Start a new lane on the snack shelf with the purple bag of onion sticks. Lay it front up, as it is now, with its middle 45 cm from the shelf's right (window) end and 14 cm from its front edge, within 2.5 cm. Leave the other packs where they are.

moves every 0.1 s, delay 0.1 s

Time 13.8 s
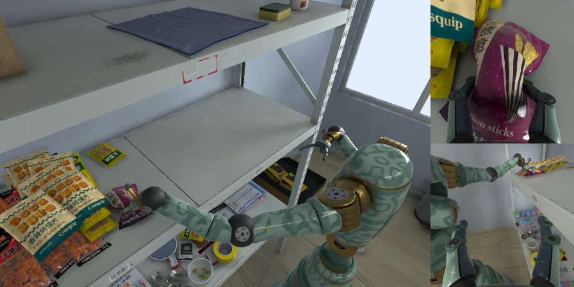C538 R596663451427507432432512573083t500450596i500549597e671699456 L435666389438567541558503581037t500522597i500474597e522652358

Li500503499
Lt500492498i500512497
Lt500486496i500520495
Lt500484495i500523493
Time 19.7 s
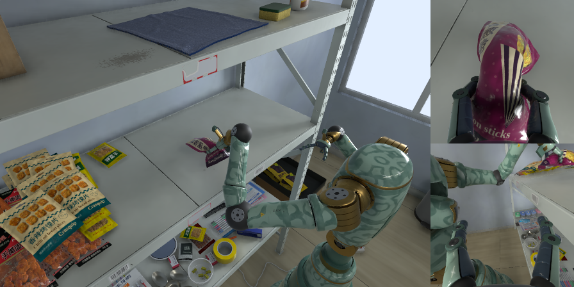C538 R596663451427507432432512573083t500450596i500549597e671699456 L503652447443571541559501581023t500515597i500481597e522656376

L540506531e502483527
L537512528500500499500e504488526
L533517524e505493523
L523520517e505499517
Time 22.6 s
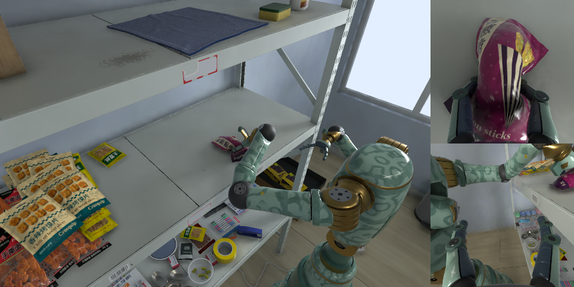C538 R596663451427507432432512573083t500450596i500549597e671699456 L523666463444572541559500581028t500518598i500479598e524654390

Lt500529497i500474498
Lt500520496i500480496
Lt500508497i500491497
Lt500501499i500498499
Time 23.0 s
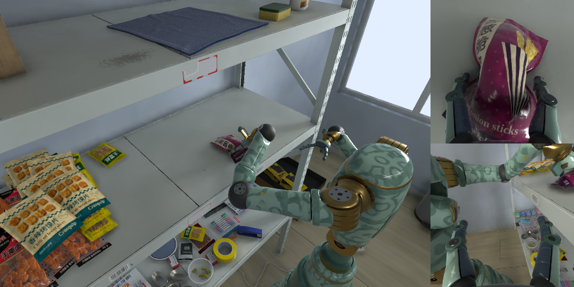C538 R596663451427507432432512573083t500450596i500549597e671699456 L523666463444572541559500581083t500550597i500451597e524654390

Lt500501499i500498499
L502495497t500514491i500487491
L504489495t500523483i500477483
L507480491e497484498
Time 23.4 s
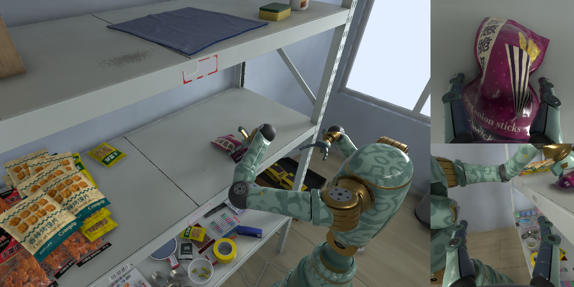C538 R596663451427507432432512573083t500450596i500549597e671699456 L524664462444572541559500581083t500558591i500443592e524653390

L509472487e495474495
L512466480e495466491
L514461475e495461487
L514462473e498461484
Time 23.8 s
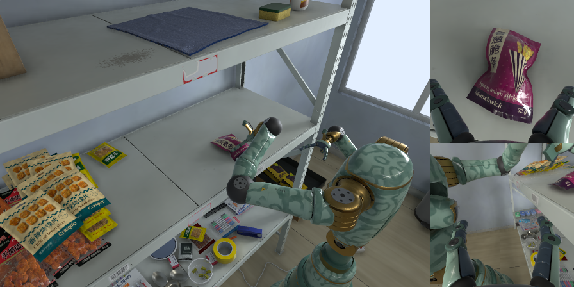C538 R596663451427507432432512573083t500450596i500549597e671698455 L528651456444572541559500581083t500573579i500427580e522638385

L512466474e500466483
L509474479e502472485
L507482486e502479488
L504490492e502487493
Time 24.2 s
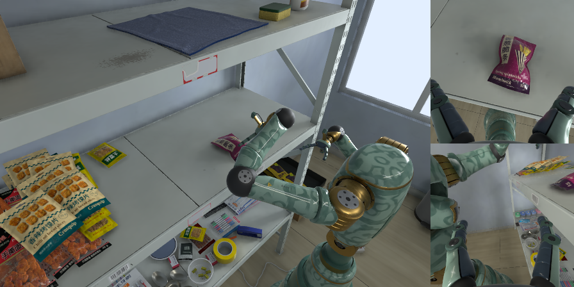C538 R596663451427507432432512573083t500450596i500549597e671699456 L533639446444572541559500581083t500573579i500427580e523625379

hold
hold
hold
hold
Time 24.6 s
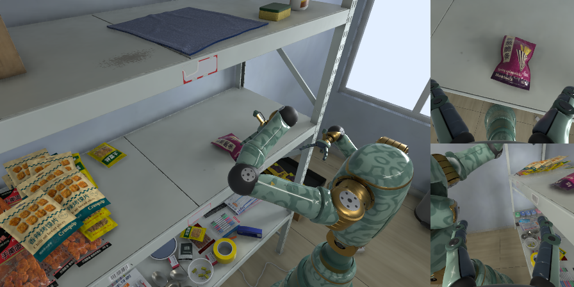C538 R596663451427507432432512573083t500450596i500549597e671699456 L533637445444572541559500581083t500573579i500427580e523624378

hold
L500499498
hold
L500500499
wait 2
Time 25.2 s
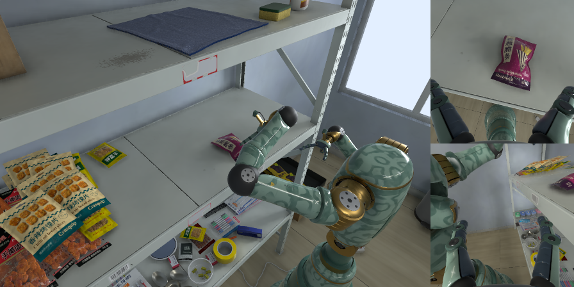C538 R596663451427507432432512573083t500450596i500549597e671699456 L533637445444572541559500581083t500573579i500427580e523624378

hold
hold
hold
hold
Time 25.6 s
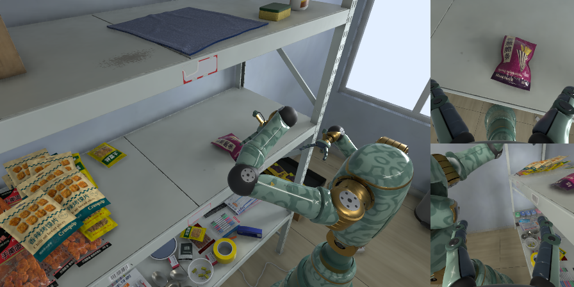C538 R596663451427507432432512573083t500450596i500549597e671699456 L533637445444572541559500581083t500573579i500427580e523624378

hold
hold
hold
hold
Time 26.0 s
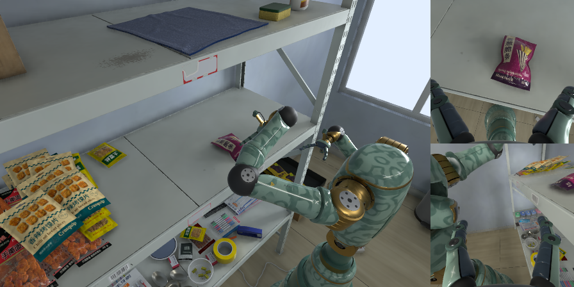C538 R596663451427507432432512573083t500450596i500549597e671699456 L533637445444572541559500581083t500573579i500427580e523624378

done
